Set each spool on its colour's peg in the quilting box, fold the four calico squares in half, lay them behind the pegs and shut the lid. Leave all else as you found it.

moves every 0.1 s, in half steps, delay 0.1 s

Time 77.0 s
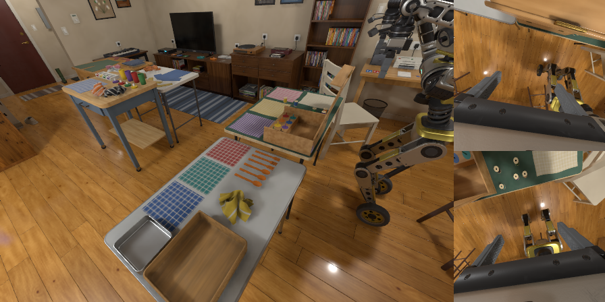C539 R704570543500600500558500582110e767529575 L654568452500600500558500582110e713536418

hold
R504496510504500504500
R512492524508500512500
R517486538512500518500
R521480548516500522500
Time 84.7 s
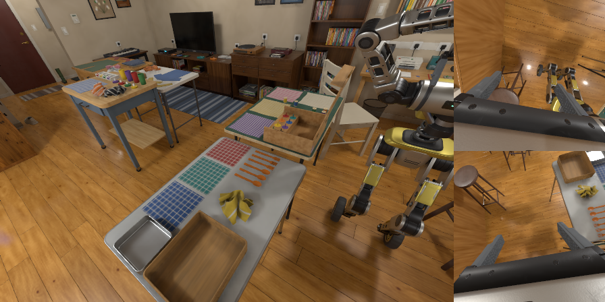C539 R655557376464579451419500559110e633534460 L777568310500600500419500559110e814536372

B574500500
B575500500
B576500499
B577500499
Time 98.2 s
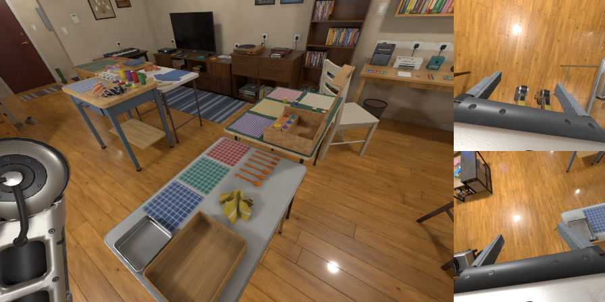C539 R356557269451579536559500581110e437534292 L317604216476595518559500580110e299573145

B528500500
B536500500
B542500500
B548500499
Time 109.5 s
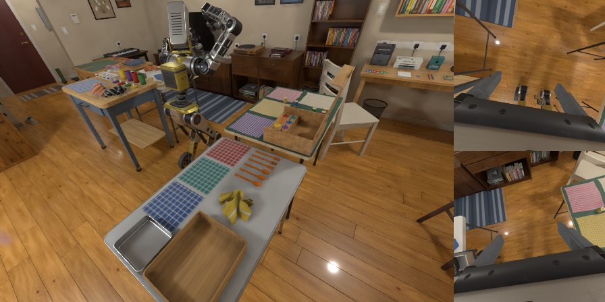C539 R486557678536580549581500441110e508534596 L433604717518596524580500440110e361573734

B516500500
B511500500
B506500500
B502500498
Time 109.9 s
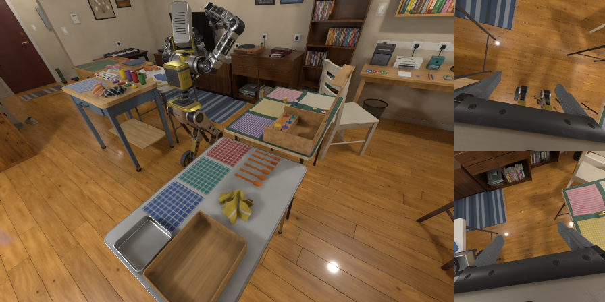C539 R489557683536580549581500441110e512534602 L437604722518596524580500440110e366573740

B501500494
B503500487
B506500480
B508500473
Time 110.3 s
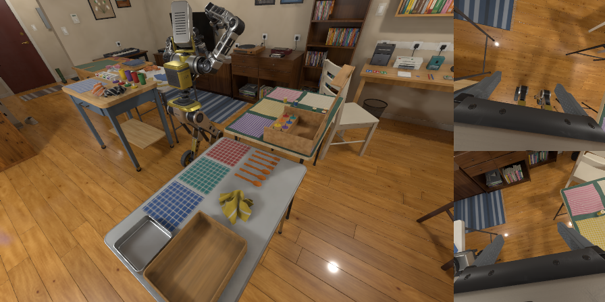C539 R491557682537579548579500439110e512534601 L440604722519595523579500438110e368573741

L502500500 B509500466
B510499460
R502500498 B512499454
B513499448
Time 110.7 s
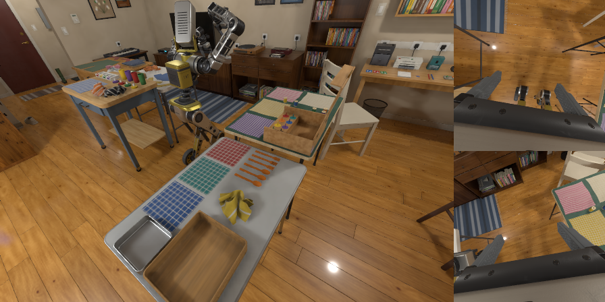C539 R499557676542579544572500431110e512534594 L453604721521595521572500430110e382573748

B515500442
B516499437
B517499433
L502500498 B518499429
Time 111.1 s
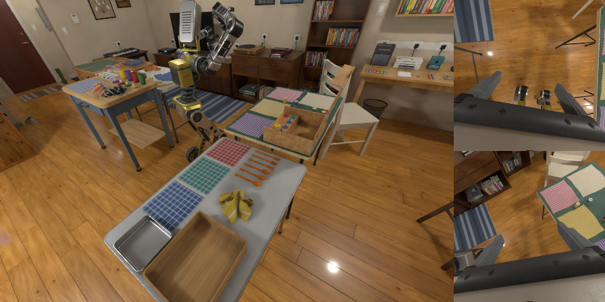C539 R511557665549579536559500419110e510535582 L473604718524596517559500419110e407573756

B519499425
B520498421
B521498419
R500500498 B521498417
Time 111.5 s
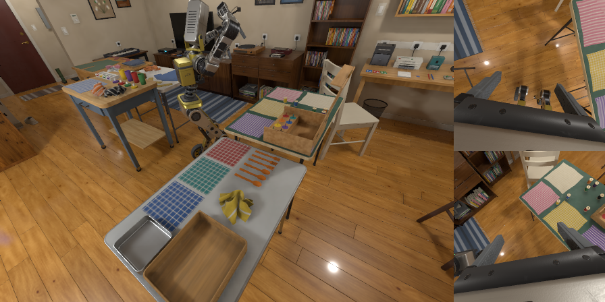C539 R522557650555580525542500409110e503535568 L495604709527596512542500409110e442573760

B522499415
L500500500 B522499414
B522498414
B522498414
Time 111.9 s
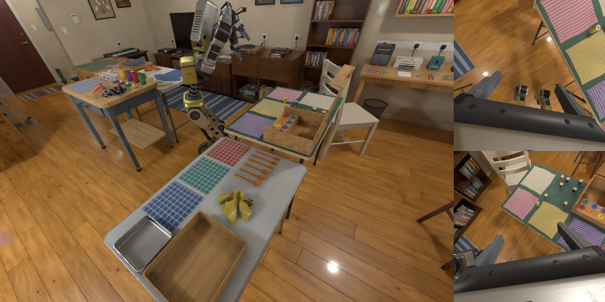C539 R531557629560579511518500402110e492535554 L520604693529596505518500402110e481573755

B522498415
B521498416
B521498418
B520499420
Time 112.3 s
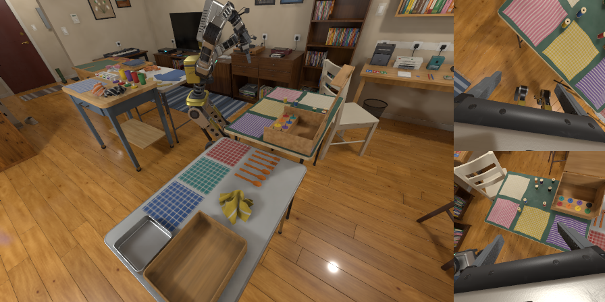C539 R535557603560580494490500401110e478535543 L542604667529596496489500401110e518573740

B520499423
B519499427
B518499431
B516499435
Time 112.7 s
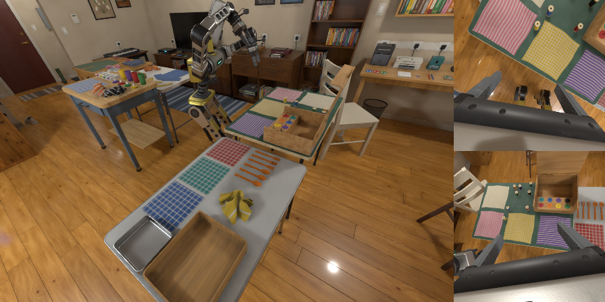C539 R532557582557580480468500405110e464535536 L554604643528596490467500406110e547573719

B515499440
B514499445
B513499451
L500500502 B511500457
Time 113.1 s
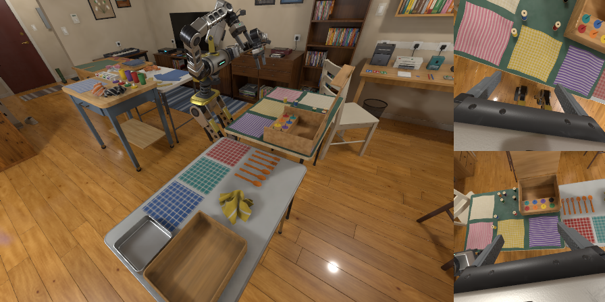C539 R527557567553580471452500413110e451535534 L559604623526596485451500413110e566573698

R500500502 B509500464
B507500470
B506500477
B504500483
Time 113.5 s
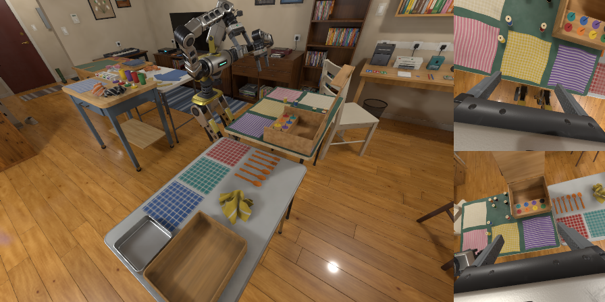C539 R523557558550580465443500418110e443535533 L560604611524596483443500418110e576573684

R502500500 L500500502 B503500490
hold
hold
hold
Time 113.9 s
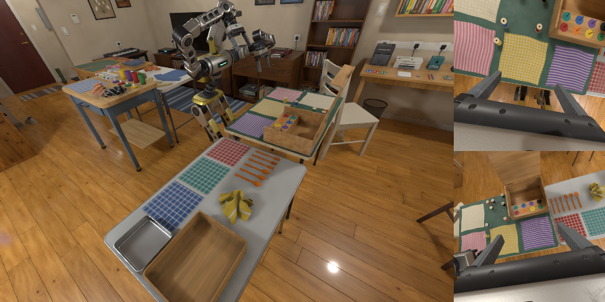C539 R522557556549580464441500419110e441535533 L560604609524596482441500420110e579573680

hold
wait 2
B503500507
B509500521
B517501538
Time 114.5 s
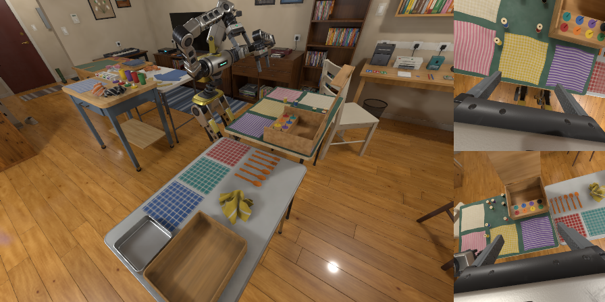C539 R522557557549579464441500419110e442535533 L561604609524595482441500419110e579573680

B525501553
R504500500 L502502502 B529501563
R504500500 B531502568
L500500502 B531502568
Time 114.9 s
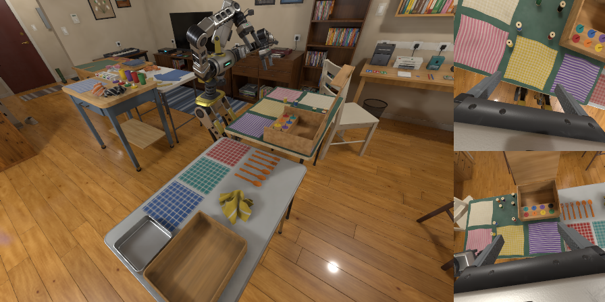C539 R541557561554580472454500411110e465534526 L571604618526595486453500412110e579573691

B529502563
B524501553
B518501539
B510500523
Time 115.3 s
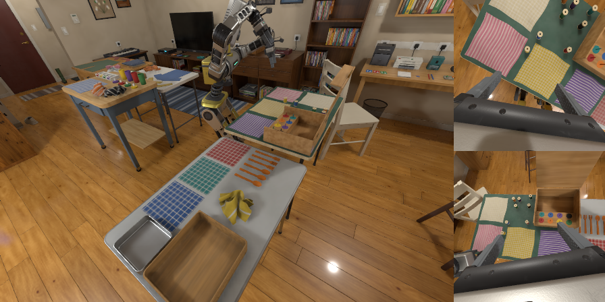C539 R564557570558580482471500404110e495534522 L583604632528596491470500404110e576573706

R496500500 L498498498
L498498496 B500500498
B501500494
B503500493
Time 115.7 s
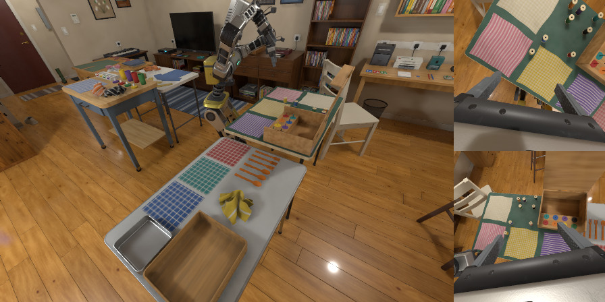C539 R568557573559580484474500403110e502534521 L585604635529595492474500403110e576573708

R502500498 B504500492
R500500498 B504500491
B505500489
B506500487
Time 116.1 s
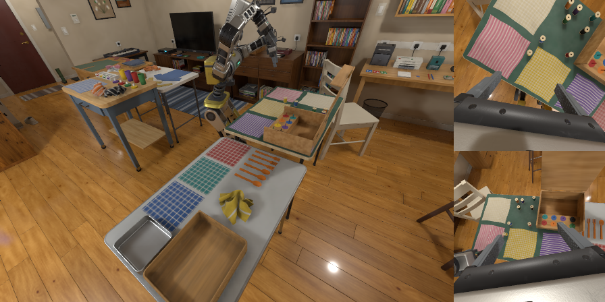C539 R568557570558580483472500404110e500535520 L586604632528595491472500404110e579573705

B507500485
B507500484
B507500483
B507500483
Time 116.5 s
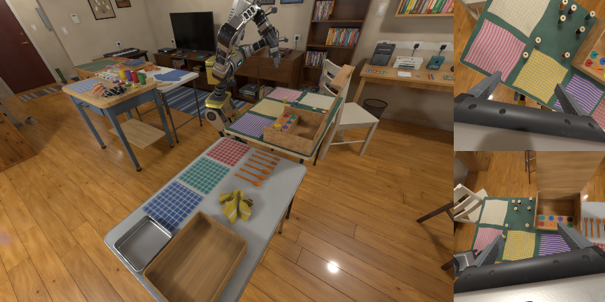C539 R569557566557580481468500405110e499535519 L589604627528595490468500405110e585573701

B507500483
B507500483
B507500483
B507500483
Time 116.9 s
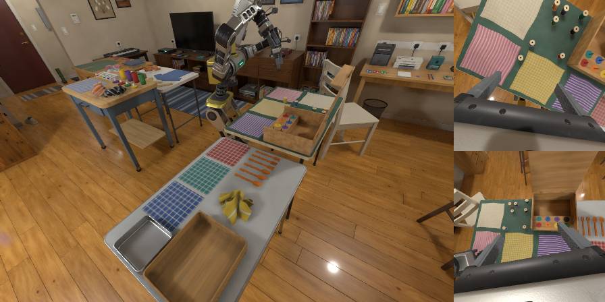C539 R568557561556580478463500407110e496535518 L592604621527596489463500407110e592573695

B507500484
B507500485
B506500486
B505500488
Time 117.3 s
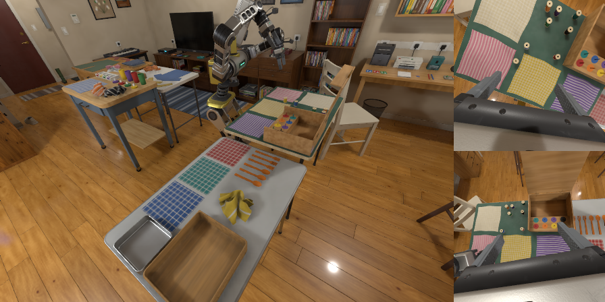C539 R568557556555580475459500409110e494535517 L595604615527595487459500409110e598573689

B504500490
B504500491
B503500493
B502500496
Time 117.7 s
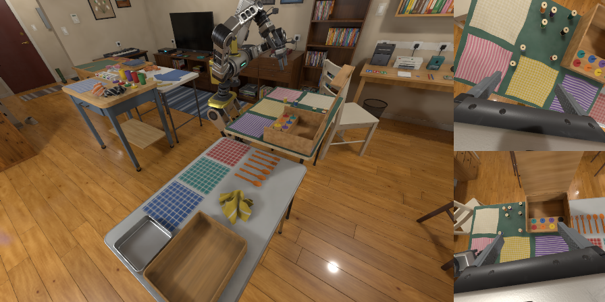C539 R568557553554580473456500410110e492535516 L597604611526595487456500410110e602573684

B501500498
hold
hold
hold
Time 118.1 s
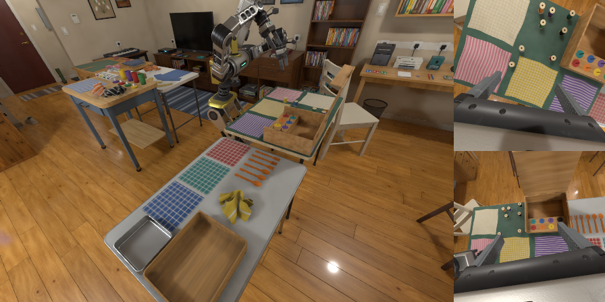C539 R568557552554580473455500411110e492535516 L597604610526595486455500411110e603573683

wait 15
B495500500
B481500500
B465500500
B454500500
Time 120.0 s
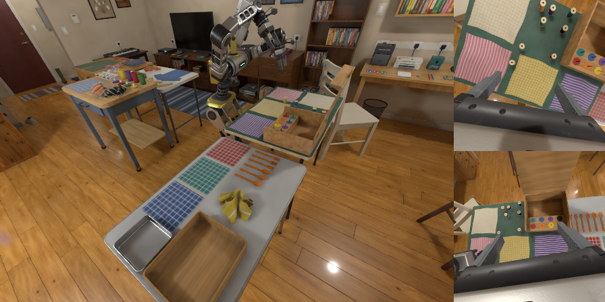C539 R564557554554580473455500411110e490535517 L593604612526596486455500411110e601573685

B453500501
B461500501
B476500500
B492500502
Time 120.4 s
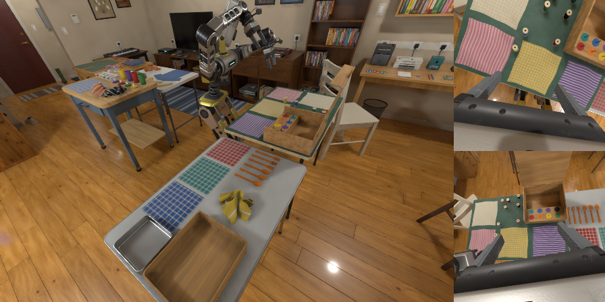C539 R547557563554579473455500411110e473535525 L576604621527595486455500411110e584573693

B502500510
B504500522
B504500534
B504500545
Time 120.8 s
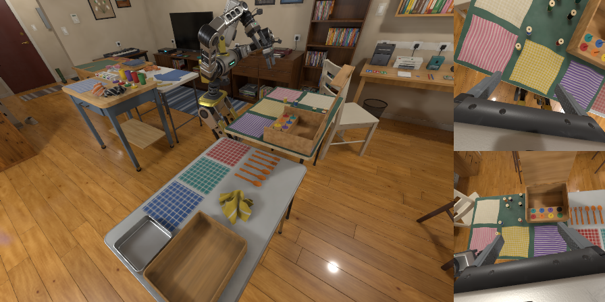C539 R550557566555580475459500409110e475535526 L577604625527596488459500409110e580573697

R502500502 L500500502 B504500555
B505500564
B506501571
L500500502 B506501575
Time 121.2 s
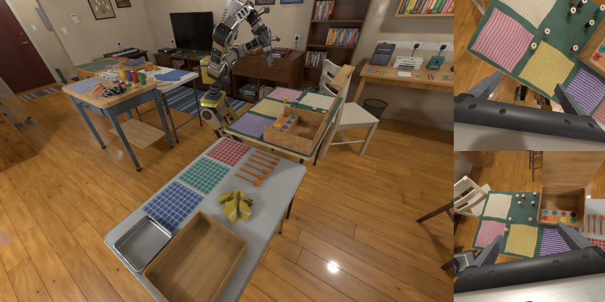C539 R562557578559580485475500403110e493534526 L578604641529595492475500403110e570573712

B506501578
B506500579
B506500578
R500500500 B506500575
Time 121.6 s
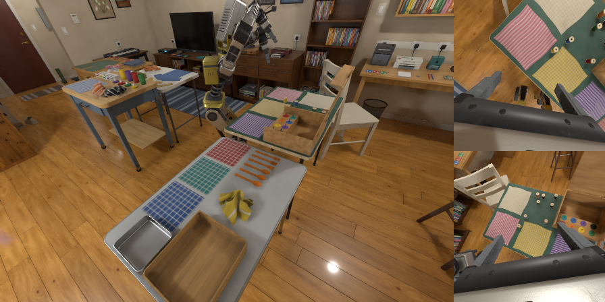C539 R574557599561580499498500400110e518534532 L575604664530595499498500400110e551573730

B506501569
B506501562
B505500554
B504500544
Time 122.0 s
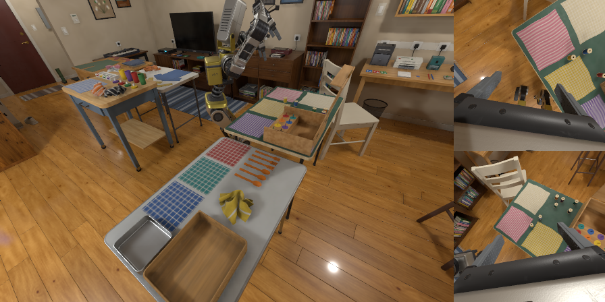C539 R580557618560580511518500402110e540534542 L568604682529595505518499402110e531573743

L500500498 B502500533
R500500498 B501500520
L502500498
R500500496 B502500494
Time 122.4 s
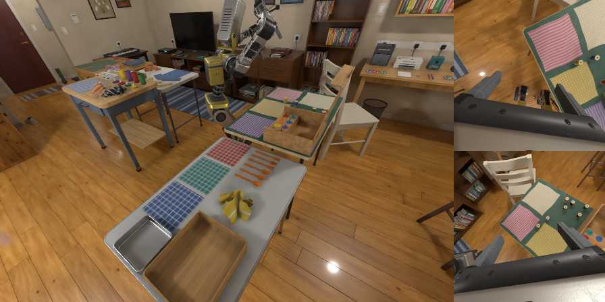C539 R581557626558580516526500404110e549534548 L564604689529595507526499403110e520573747

B504500481
B507500468
L502500498 B509500455
R500500498 B511499444
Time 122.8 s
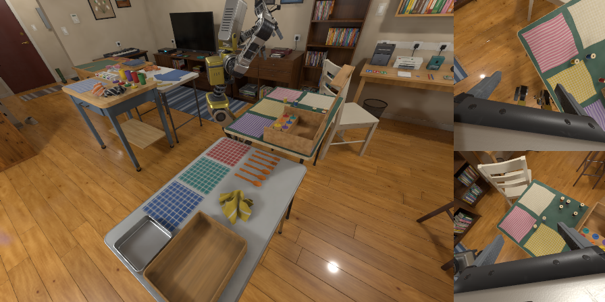C539 R583557620559579512520500402110e547535545 L570604683529595505520500402110e527573745

B512499435
L500500498 B514499429
R500500498 B514499425
B515499423
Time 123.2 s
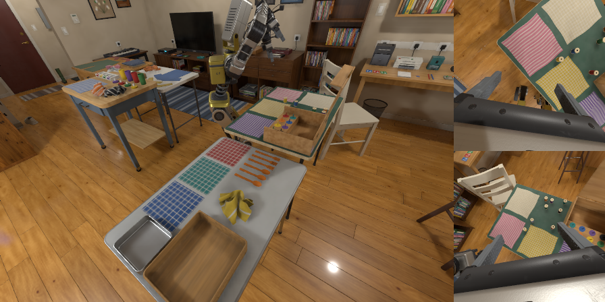C539 R585557602561579500500500400110e536535536 L585604666530596500500500400110e554573736

B514499424
B514499428
B512499434
B511499443
